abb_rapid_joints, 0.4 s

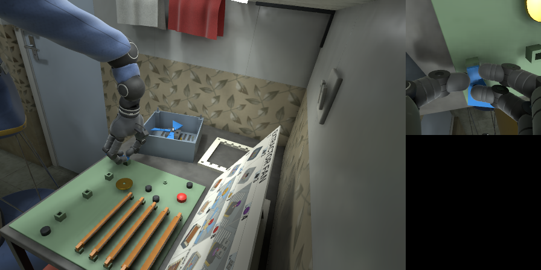R joints 15 125 -34 124 -59 28 -77, 390 -651 35, -8 14 -99, -98 -21 5, 5, tips 0 -16 159, 15 15 161, -15 8 159. Torso joints 533. Base. Camera 142 -1279 521, 60 62 -50, 76 -65 11
MoveAbsJ [14.5,124.8,-33.5,124.3,-58.7,27.9,-77.1], vmax, fine, tool0;
g_MoveTo 4.6;
Set_thumb [0.0,-15.7,158.8];
Set_index [15.2,15.3,160.5];
Set_middle [-15.2,7.5,158.9];
Set_torso [533.2];
Set_base [0.0,0.0,0.0];

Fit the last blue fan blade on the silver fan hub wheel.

MoveAbsJ [15.2,126.4,-32.2,124.0,-59.7,30.3,-76.4], vmax, fine, tool0;
g_MoveTo 0.0;
Set_thumb [0.0,-12.1,157.1];
Set_index [15.2,10.3,158.4];
Set_middle [-15.2,7.4,158.9];
